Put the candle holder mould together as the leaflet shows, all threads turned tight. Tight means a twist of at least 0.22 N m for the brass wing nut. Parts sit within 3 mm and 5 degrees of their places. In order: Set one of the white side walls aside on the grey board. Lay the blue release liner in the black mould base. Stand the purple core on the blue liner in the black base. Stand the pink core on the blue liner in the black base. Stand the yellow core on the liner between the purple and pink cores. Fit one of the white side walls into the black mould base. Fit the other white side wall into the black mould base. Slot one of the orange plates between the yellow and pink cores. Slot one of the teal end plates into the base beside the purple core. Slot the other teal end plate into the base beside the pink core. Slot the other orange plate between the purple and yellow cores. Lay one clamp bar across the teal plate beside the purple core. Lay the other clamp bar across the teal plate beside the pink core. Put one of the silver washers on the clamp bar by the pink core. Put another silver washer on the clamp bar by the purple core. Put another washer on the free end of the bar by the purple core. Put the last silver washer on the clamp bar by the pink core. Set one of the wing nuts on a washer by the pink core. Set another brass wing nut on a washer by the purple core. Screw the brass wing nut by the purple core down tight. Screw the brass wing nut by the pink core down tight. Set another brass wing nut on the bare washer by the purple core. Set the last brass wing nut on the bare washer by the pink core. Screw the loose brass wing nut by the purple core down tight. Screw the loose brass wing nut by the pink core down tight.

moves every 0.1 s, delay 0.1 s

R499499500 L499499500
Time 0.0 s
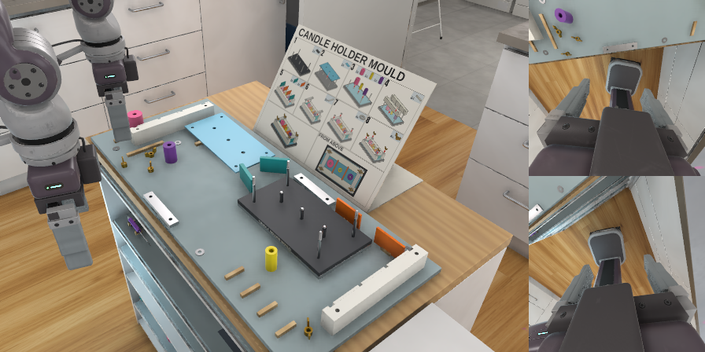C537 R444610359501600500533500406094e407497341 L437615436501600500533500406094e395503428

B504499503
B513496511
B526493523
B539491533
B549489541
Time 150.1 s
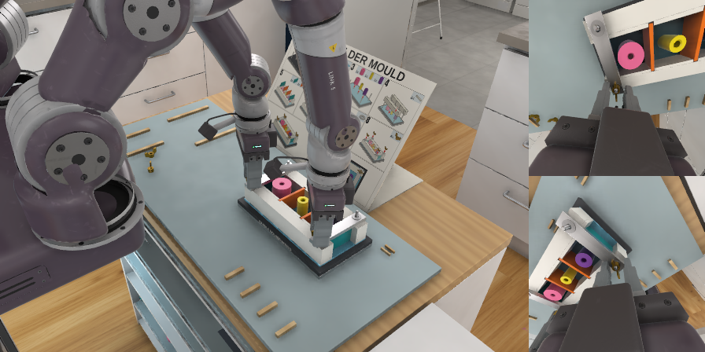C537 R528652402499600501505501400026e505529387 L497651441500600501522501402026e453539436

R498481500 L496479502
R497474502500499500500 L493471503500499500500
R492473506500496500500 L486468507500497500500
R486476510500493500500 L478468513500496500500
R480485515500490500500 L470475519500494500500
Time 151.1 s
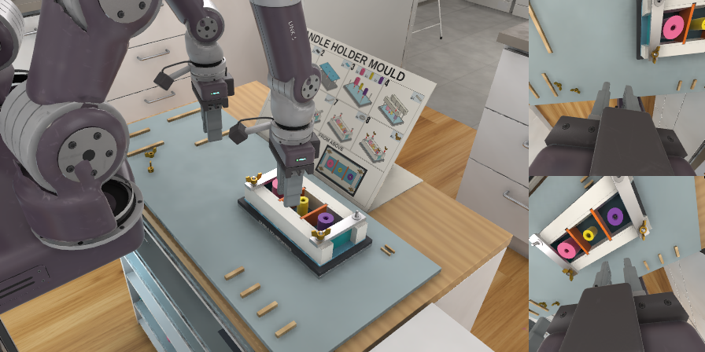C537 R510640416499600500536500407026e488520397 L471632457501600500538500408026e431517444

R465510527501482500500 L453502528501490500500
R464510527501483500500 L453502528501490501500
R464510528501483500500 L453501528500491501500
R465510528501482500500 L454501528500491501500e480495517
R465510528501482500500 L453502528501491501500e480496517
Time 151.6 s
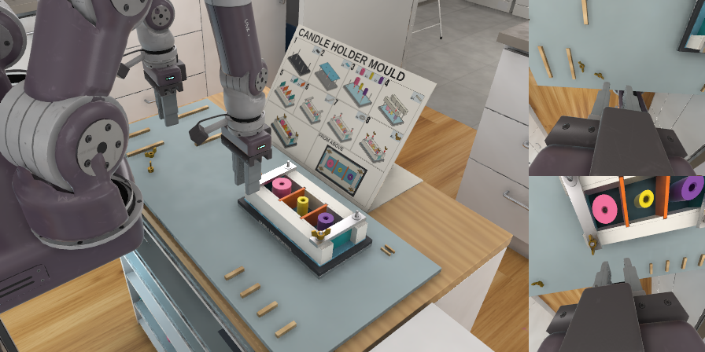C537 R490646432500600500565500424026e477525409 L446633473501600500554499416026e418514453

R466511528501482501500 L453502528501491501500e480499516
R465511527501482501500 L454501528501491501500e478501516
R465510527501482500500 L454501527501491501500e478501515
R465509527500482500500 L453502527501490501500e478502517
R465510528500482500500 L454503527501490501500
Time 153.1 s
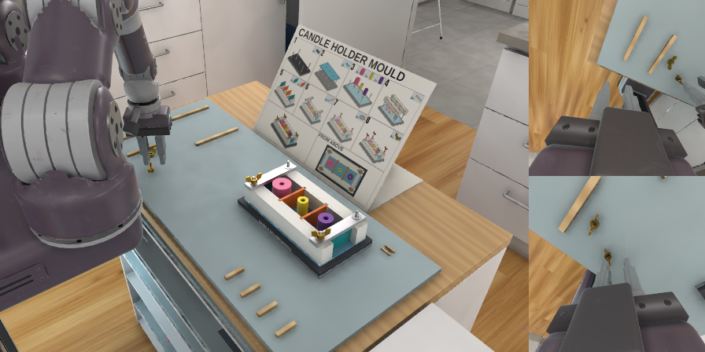C537 R436662474501600500600499510026e441552430 L397643502501600500578500438026e395522474

R496501503
R499500500
hold
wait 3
R501499498 L501499498
hold
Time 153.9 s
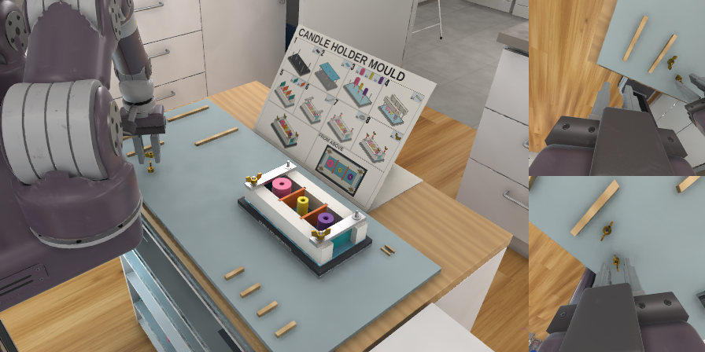C537 R435663476500600500599500513026e440553430 L397643502500600500578500438026e395522474

hold
hold
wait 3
R499506498500499500500
R499513498
R500515498
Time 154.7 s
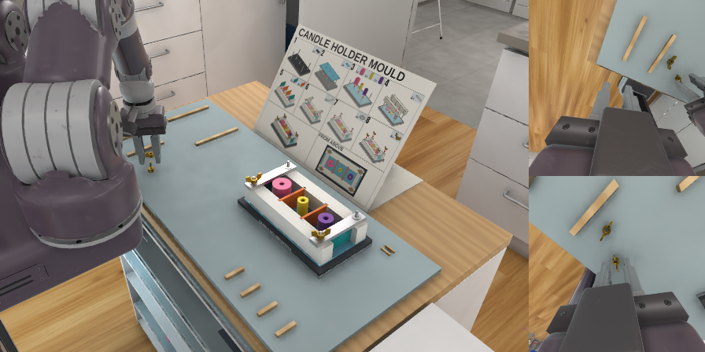C537 R435665476500600500599500514026e440556431 L398643502500600500578500438026e395522474

R500512498
R500506498
R500501499
hold
R500499499501500500481
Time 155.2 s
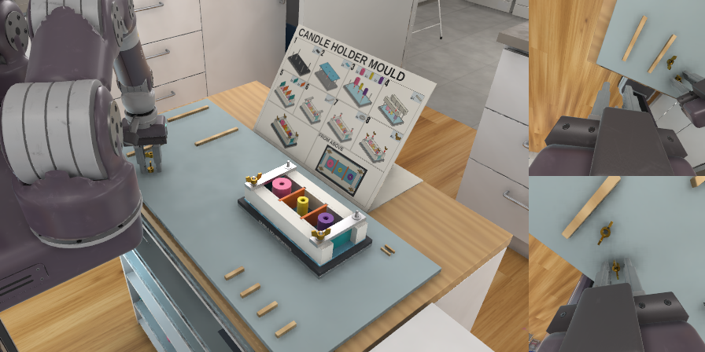C537 R435670475500600500599500514026e440559431 L398643502500600500578500438026e395522474

hold
hold
hold
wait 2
R501494498 L504501497500500500495
R502489497 L509504495
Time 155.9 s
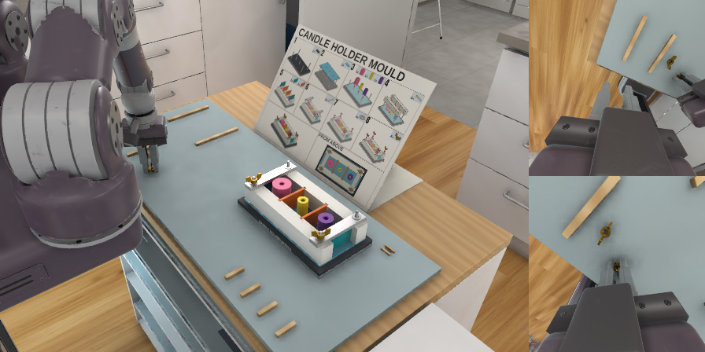C537 R435669475500600501599500514012e440558431 L398644502500600500578500438026e396522474

R507482495 L517509493
R513476492499499500500 L525513490
R521473488499498500500 L533517487
R528474484500498500500 L538520486501499500500
R535478480500498500500 L540522485
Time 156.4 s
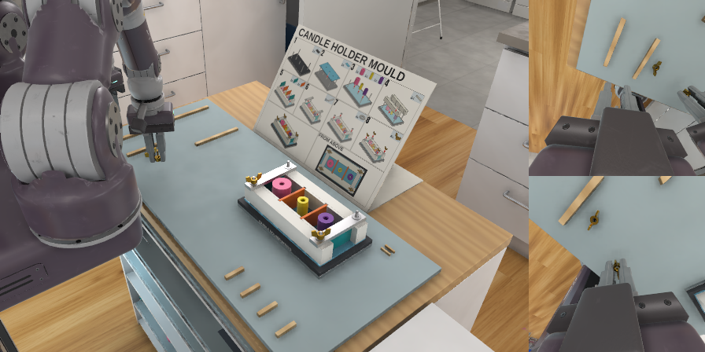C537 R444657471500600501599500516012e446544427 L413652497500600501579501438021e407528476

R541482476499497499500 L540522484
R544487475499497499500 L535519487
R545490475499497499500 L528514489
R545490475499497499500 L520510492
R545490474500497500500 L512506494
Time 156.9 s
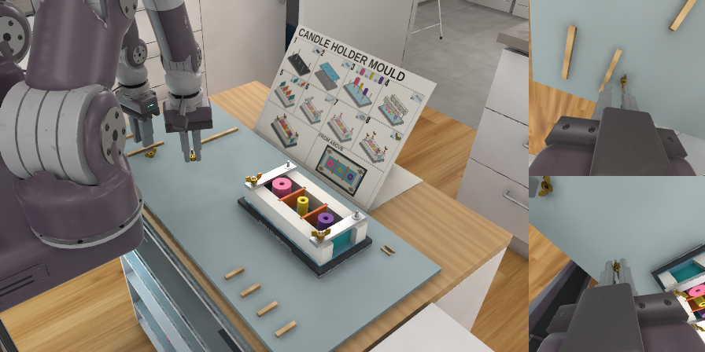C537 R468650458500600501598500521012e461533421 L430662491500600501579501438021e421537475

R546490474500497500500 L506502496
R546490474500497499500
R545490474499497499500 L500499499
R545490474499497499500
R546489474500497499500
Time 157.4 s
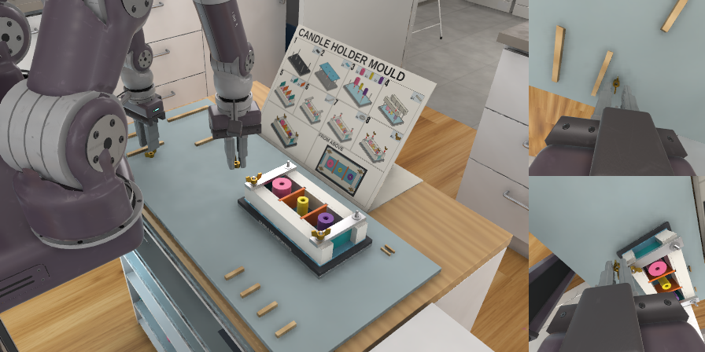C537 R493644445500600501596500527012e477527412 L432663490500600501579500438021e422538475

R546489474500497499500
R546489474499497499500
R546490474499497499500
R546490474500497499500
R546490474500497500500
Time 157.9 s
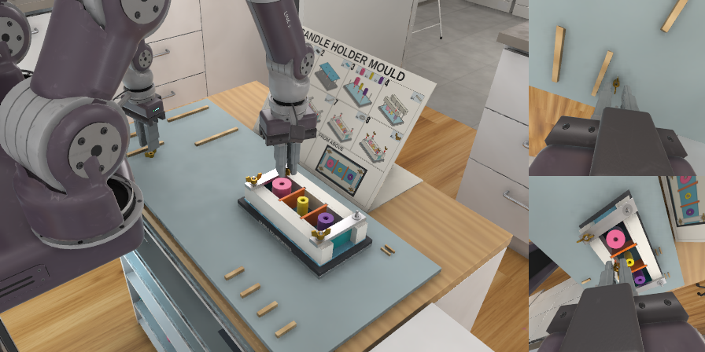C537 R518639431500600501595499532012e491525401 L432663490501600501579500438021e422538475

R546492474499497500500
R544496474499498499500
R541502477500498499500
R534510480500497499500
R527515485
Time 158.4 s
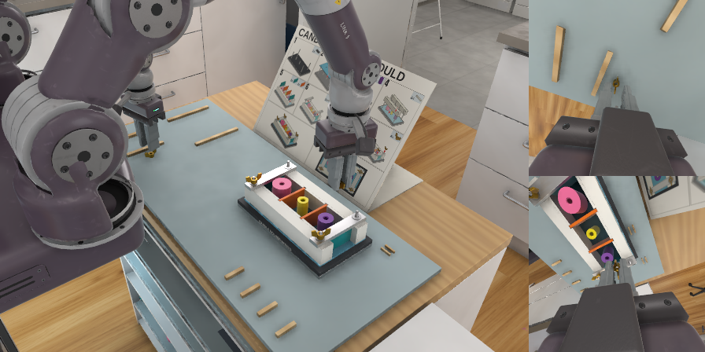C537 R541639419500600501593500536012e504529392 L432663490501600501579500438021e422538475

R518517489
R510516493
R504512497
R501505499
hold
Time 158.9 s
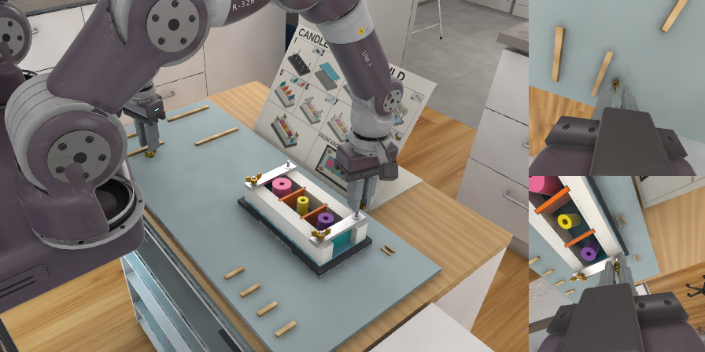C537 R547646416501600501593499537012e508535392 L432663490500600501579500438021e422538475

R499499499500499500500
hold
R499499500500500500500
hold
hold
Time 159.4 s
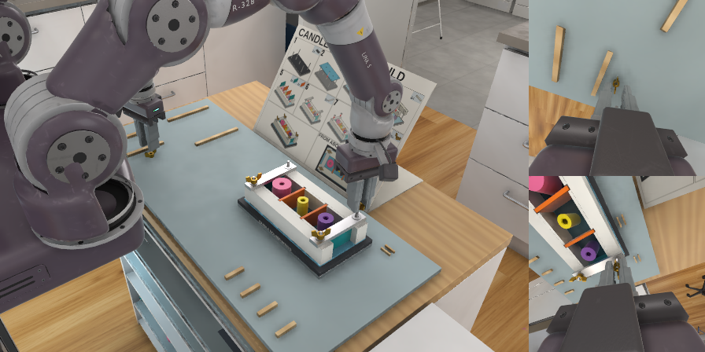C537 R546646416500600500593499538012e508535392 L432663490500600501579500438021e422538475

R500499499
L499499500
hold
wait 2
L498507499
L498514499
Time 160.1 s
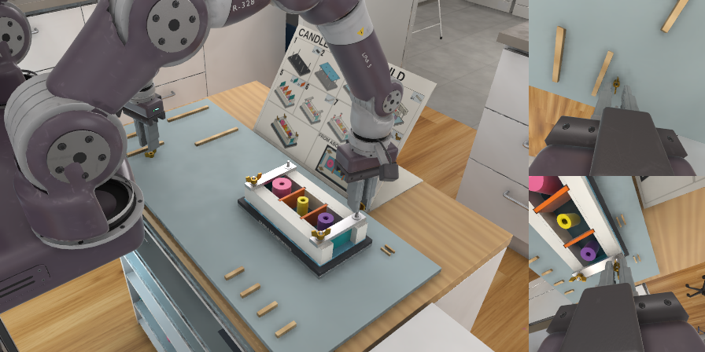C537 R547646416501600501593499538012e508536392 L432664490500600501579500438021e422539476

L499515500
L500512500
L499506499
L499501499
hold
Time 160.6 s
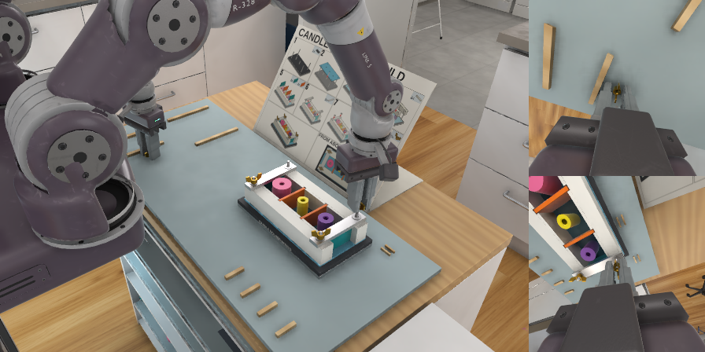C537 R547646416500600500593499538012e508536392 L431670490500600501579500438021e423544478

L500499500500501500486
hold
hold
hold
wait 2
L500495499500499500500
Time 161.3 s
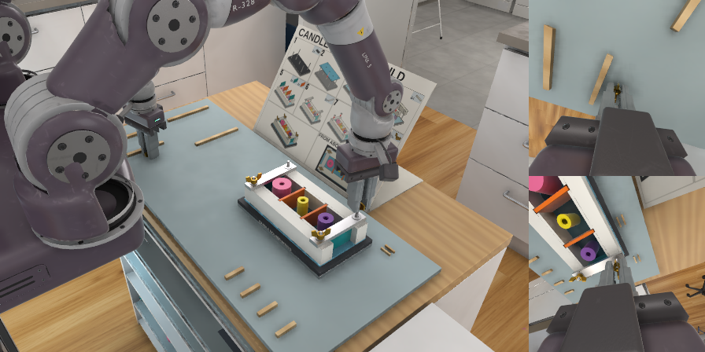C537 R547646416500600500593499538012e508536392 L432670490500600501578500438013e423544478

L502489498
L506482496500498500500
L511476494500496500500
L519473491500493500500
L527473488500490500500
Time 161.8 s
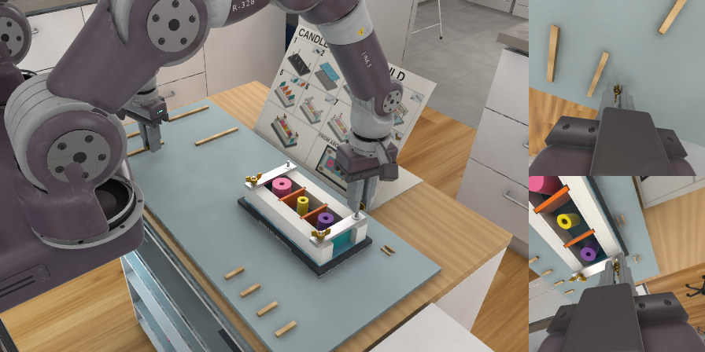C537 R547646416500600500593499538012e508536392 L436661489500600501581500442013e425535472

L535478485500487500500
L540482482499485499500
L544486481499484499500
L545489480499484499500
L546489480499484499500
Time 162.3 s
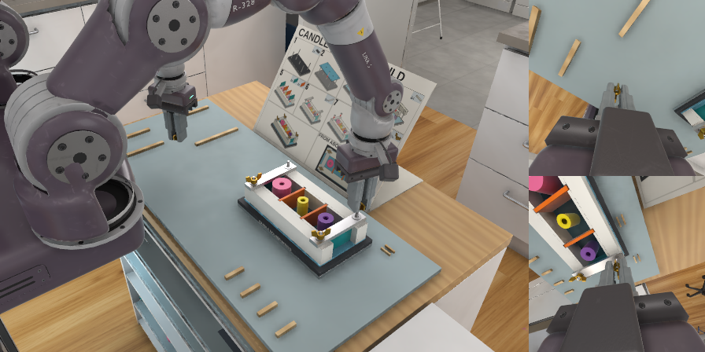C537 R547646416501600500593499538012e508536392 L457651480500600501594500466013e435530461

L546489480500483499500
L545490479500483499500
L545490479499483499500
L546489480499483499500
L546489480499484499500
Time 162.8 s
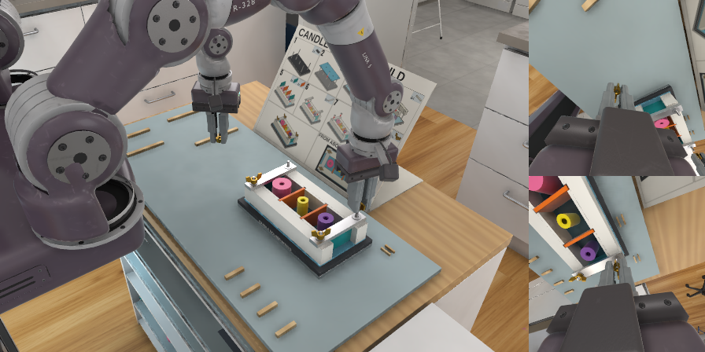C537 R547646416501600501593499538012e508535392 L482645469500600501600500497013e446531452

L546490480500484499500
L545491480500483499500
L542496482500484499500
L537501484499486499500
L529506487499489499500
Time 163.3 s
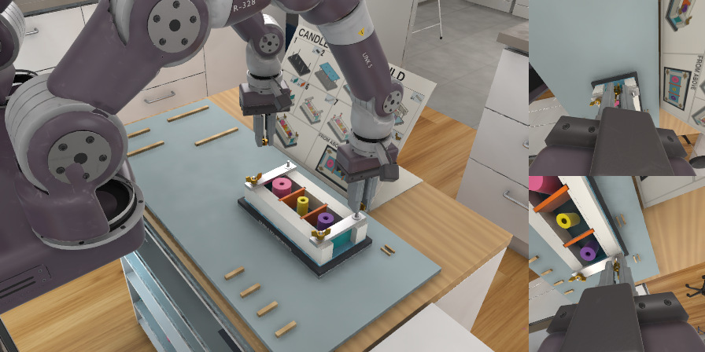C537 R547646416501600501593499538012e508535392 L507641459500600501596500527013e457539445

L521510491500492499500
L513511494500495499500
L506509497
L502504499500499499500
L499501500
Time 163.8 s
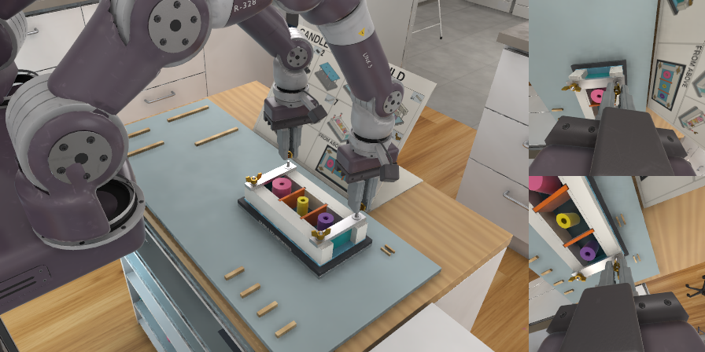C537 R547646416500600501593499538012e508535392 L516646455500600500593499537013e461546444

hold
hold
hold
hold
hold
L498499500
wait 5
R498500500 L499501500
R498502501500504500500 L499502500500504499500
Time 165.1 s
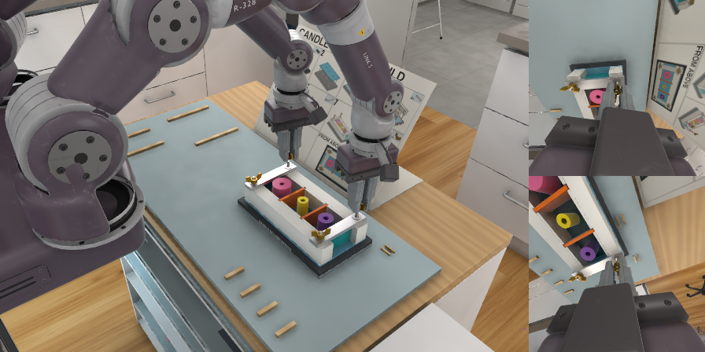C537 R547647416500600501593499538012e508536392 L515646455501600500593499538013e461546444

R499504501500524500500 L499504500500524499500
R500506500500545500500 L499506500500545500500
R499507500500554500500 L499507500500554500500
R499506500500556500500 L498506500500556500500
R500507500500556500500 L499506500501556500500
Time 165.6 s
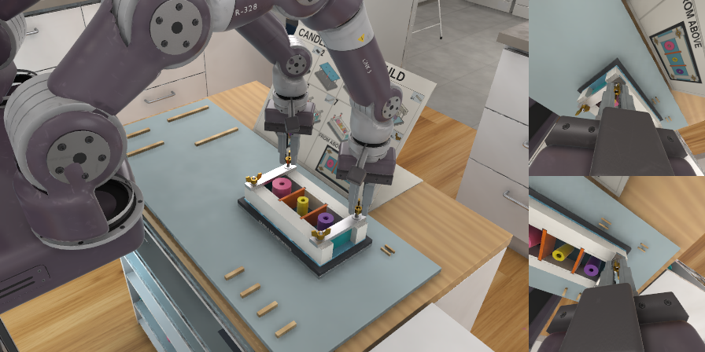C537 R546650416500600501592500461012e509538393 L515649455502600500592499461013e462548444

R501504500500552500500 L500505500500552500500
R501501499500532499500 L499502499500532500500
L499501499500511500500
L499501499500502500500
R501501500500500500500
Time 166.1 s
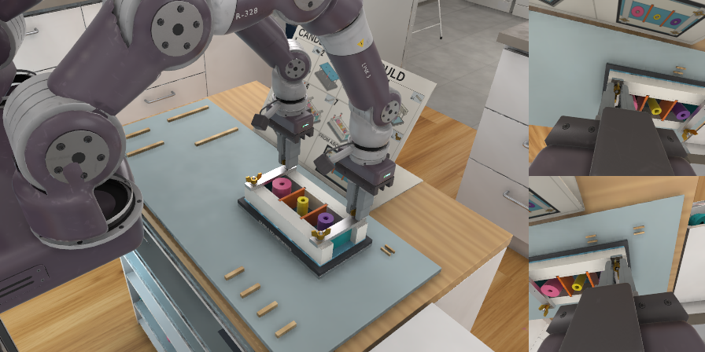C537 R547651416500600500562500421012e510539393 L515651455502600500562499421013e462549444

hold
hold
R501501500500524499500 L499501499500524501500
R501501499500546499521 L499501499500546501521
R501500499500542499500e502501500 L499500498500542500500e498504499
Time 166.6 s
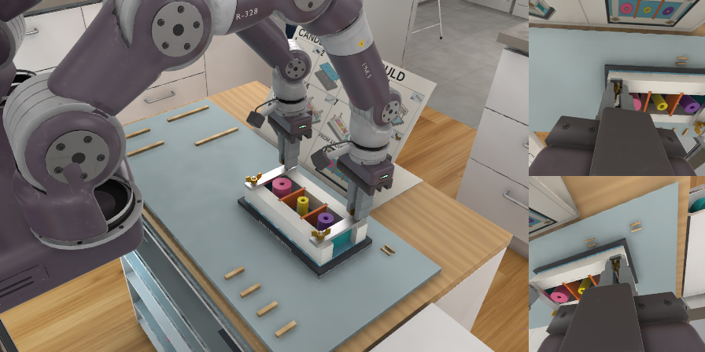C537 R547651416500600500531500405014e510539393 L515651455501600500531500405015e462549444

R500499499500529500500 L499499498500529500500
R498494499500514500500 L499494499500514500500
R500490498501502499500 L495491501500502500500
R513492494500495499500 L482493506500495500500
R525496489500491500500 L472497512500491500500
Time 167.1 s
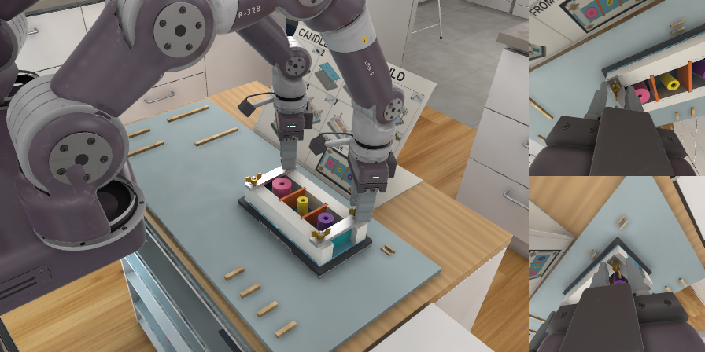C537 R550649415501600500509500400033e510538391 L512649456501600500508500400034e460546444

R518499484500490500500 L481499517500490500500
R503499481500490500500 L496499519500490500500
R487499482500491499500 L511499518500490501500
R475499486500491499500 L522499514501491500500
R471499495499490500500 L526499506501491499500
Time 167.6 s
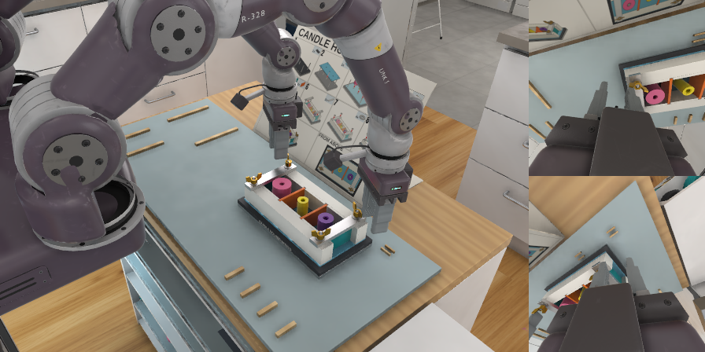C537 R550648406501600501527501404033e511535386 L513649465501600500526500404034e460548449

R473499503499490501500 L524499496500490499500
R484499513500491500500 L514500487500490500500
R496499519500491500500 L502499481500490499500
R509499521500490501500 L488499478500491499500
R521499521501490500500 L476499479500491499500
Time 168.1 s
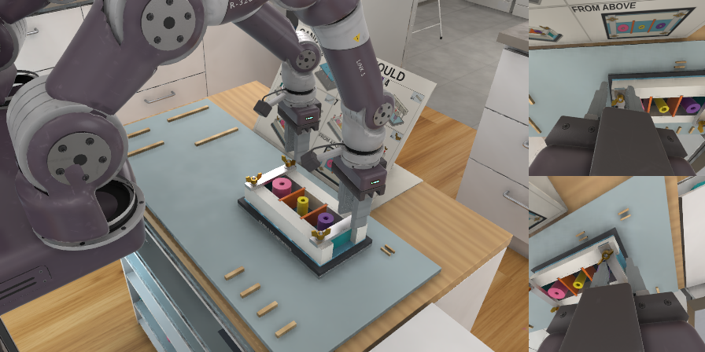C537 R544649412500600500544500410033e508535391 L518649458501600501544500410033e462550445

R528499516501491499500 L470500486500491500500
R528499506500491500500 L470499495500490500500
R521499494500491500500 L477499506499490500500
R511499484501491499500 L487500516499491501500
R497499479501490499500 L501499522500491501500
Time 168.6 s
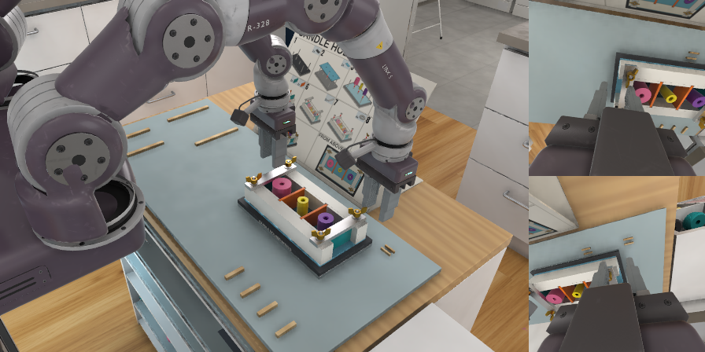C537 R556649413500600501559501420034e514541390 L506649457502600500559499420034e457542446

R485499478500490499500 L512499523500491500500
R477499483499491499500 L520499517500490499500
R474499490499491500500 L523499509501490499500
R479499503500491501500 L519499496501491500500
R486499514500491501500 L512499485500491500500
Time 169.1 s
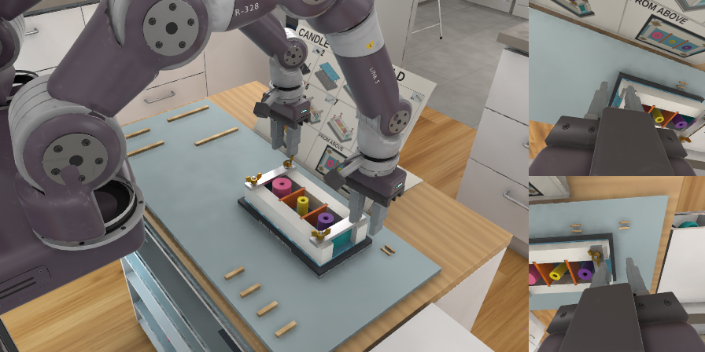C537 R547649407501600501573500431033e510535387 L515649464501600500573500432033e461550449

R497499523499490500500 L501499477500491499500
R508499528500490500500 L489499472500490499500
R517499526501491500500 L479499475500490499500
R524498520501491500500 L474500482500491500500
R522499506500490500500 L476500495499491500500
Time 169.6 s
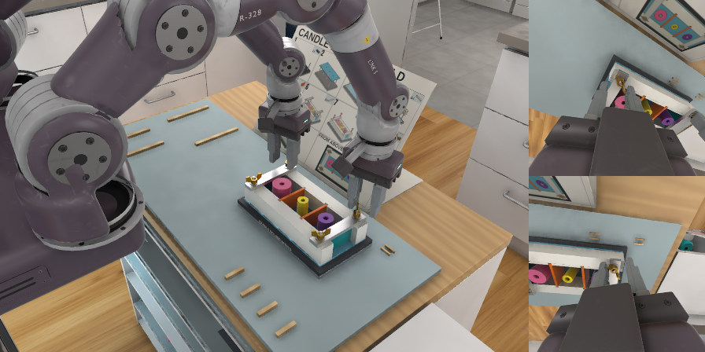C537 R552649419500600500584500446034e511541393 L510649452502600501584499446034e459544442

R517499492500490499500 L481499508499491500500
R508499481501491499500 L489499519500491501500
R497499474501491499500 L499499526500490501500
R487499475500491499500 L510499525500490500500
R481499480499491500500 L516499520500491500500
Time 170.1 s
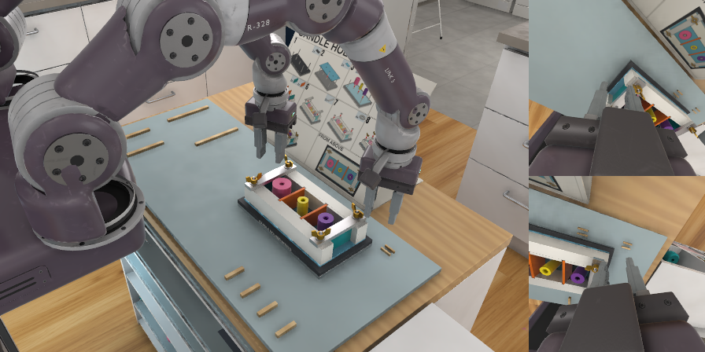C537 R555649410501600501593500462033e513539388 L507649461501600500593499462034e458544448

R479499493499491500500 L518499507500491499500
R480500506500490500500 L517499494501490499500
R487500519500490500500 L511499481501490499500
R494499528499491501500 L504499471500491499500
R503499531500491501500 L494499469500491500500
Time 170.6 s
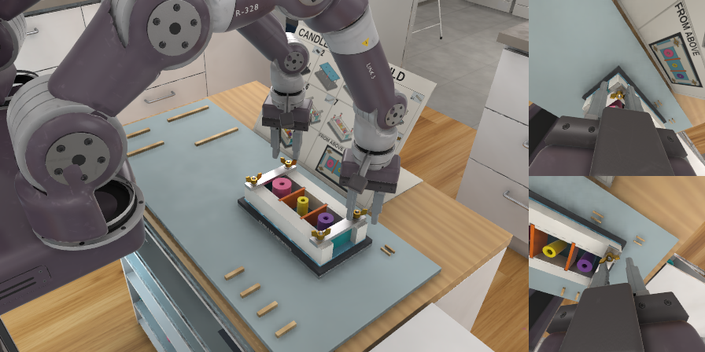C537 R547649414500600500598500480033e510537391 L515649456502600501598499480034e461548445

R513499529501490500500 L486499472500491500500
R517499516500491500500 L481499484499491500500
R518499503500491499500 L478500497499491500500
R516498489501491499500 L481500512500491500500
R510498477501491499500 L487499523500490500500
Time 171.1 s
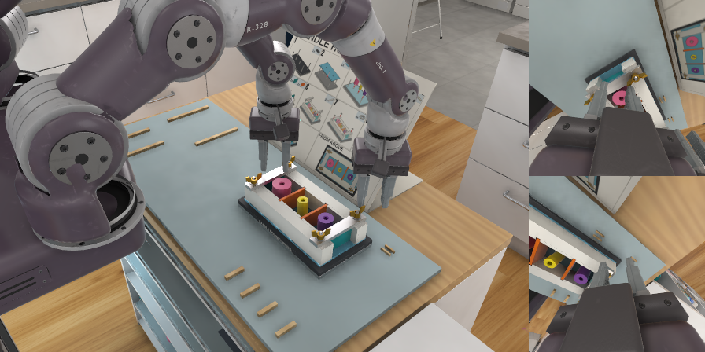C537 R556649420500600500600500498034e513544393 L506649451502600501600498497034e457542442

R500499472500491499500 L497499527500490500500
R492499473500490500500 L505499526500491500500
R485499484500490500500 L513499516500491500500
R480499497500491500500 L518499504500490500500
R482499511499491500500 L516499489500490500500
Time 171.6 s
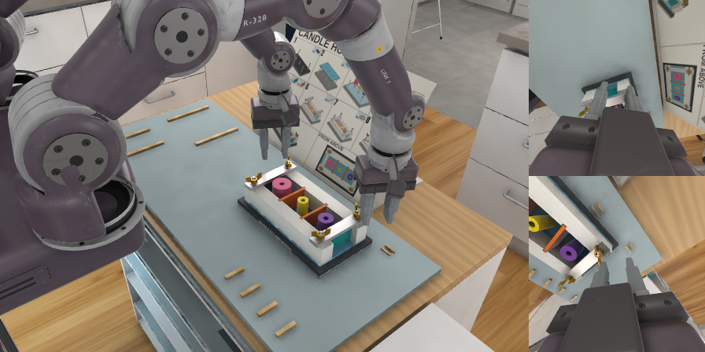C537 R552649410501600502599499516033e512538388 L510649461501600500599499516033e459546447

R486500521499491500500 L512499478501491499500
R489503516 L509503483
R491506506 L506507494
R494505501 L503505500
R497501501500500500473 L500501501499500500473
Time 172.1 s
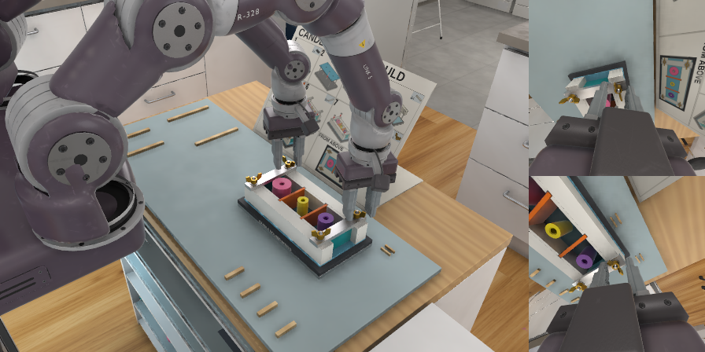C537 R547651416501600501597499524033e510539392 L515651455501600501597498524034e462549444

R498499500 L499499500
hold
hold
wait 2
R500499500500522500500 L498500500500522500500
R500499500500544500500 L498500500501544500500
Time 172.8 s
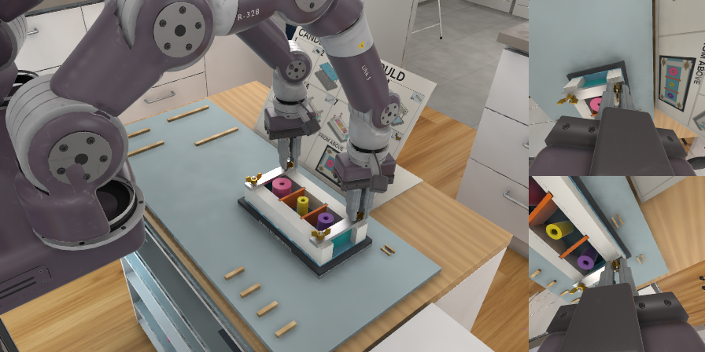C537 R546652416500600500598499520013e510539393 L516651455501600500598499519013e462550444

R500499500500552500500 L498500500501552500500
R500498500500553500500 L498500500500553500500
R501498500500553500500 L498500500500552500500
R501498500500553500500 L499499499500552500500
R501498500501553499500 L499499499501552500500
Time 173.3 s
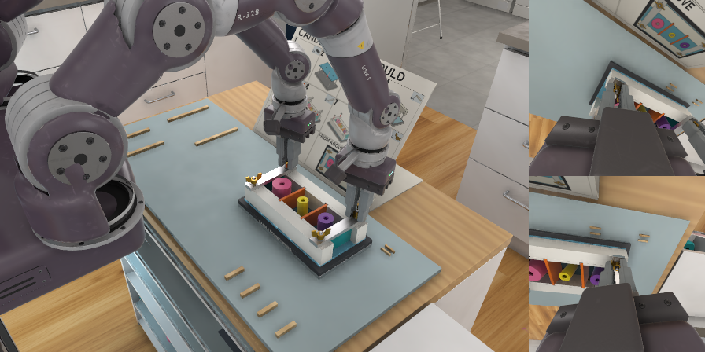C537 R546652416500600500571500430013e510540393 L515651455502600500571499429013e462549444

R501498500500554499500 L499499499501553500500
R501498500500553500500 L499499499501553501500
R501498500500551500500 L499499499501551501500
R499499499500496500500 L499499499500495500500
hold
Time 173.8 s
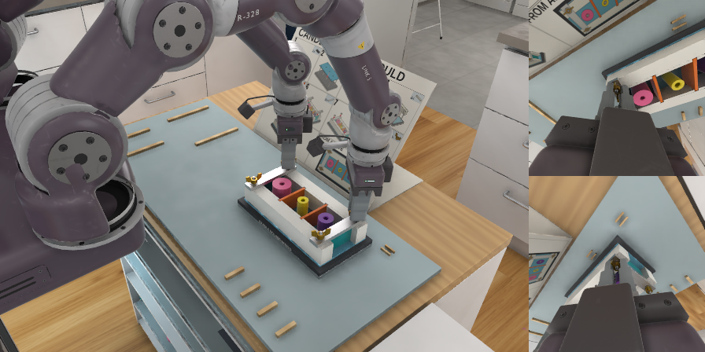C537 R546652416500600500494500400013e510540392 L515651455501600501493501400014e462549444

hold
hold
hold
L499499499500517500500
L499499499500533500500
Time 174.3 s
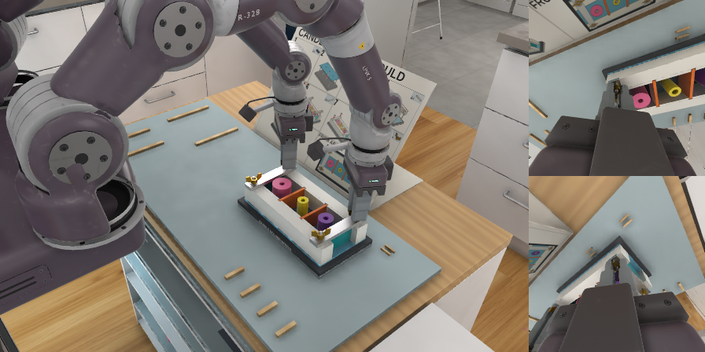C537 R546652416500600500514501401013e510539392 L515651455501600501503501400013e462549444

L499499499500539500500
L499499499500538500500
R499499499500500500500 L499499499500487500500
hold
hold
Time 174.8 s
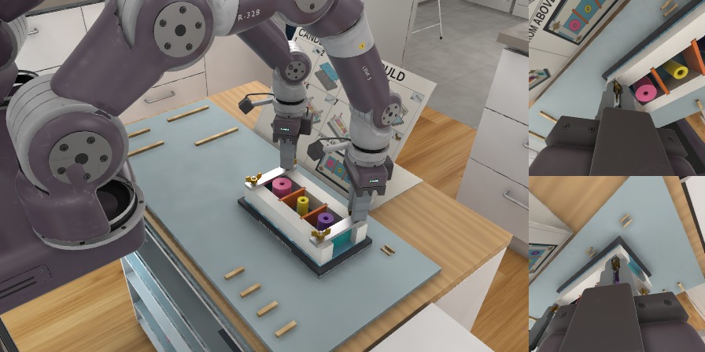C537 R546652416500600500514500401013e510539392 L515651455501600501487501401013e462549444

hold
hold
R499499500500500500513 L498499499500501500513
hold
L498498500
R499498500 L499497500
